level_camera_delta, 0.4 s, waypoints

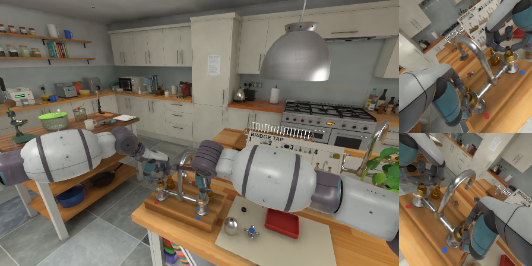R 16 479 556, 0 100 0, 10 0 99, 5, tips 24 39 133, 27 74 135, 9 55 81. L -175 481 641, 0 100 0, -67 0 -74, 4, tips 24 -40 133, 27 -74 135, 9 -55 81. Base. Head 23 22. Camera 618, 0 38 93, 100 0 0

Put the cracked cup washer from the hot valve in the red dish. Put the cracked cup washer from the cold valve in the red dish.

R542480496500500500495t500503499i500497498m500500501 L501381501500500500496t501497499i501503499m500500500 B500500500 E499500
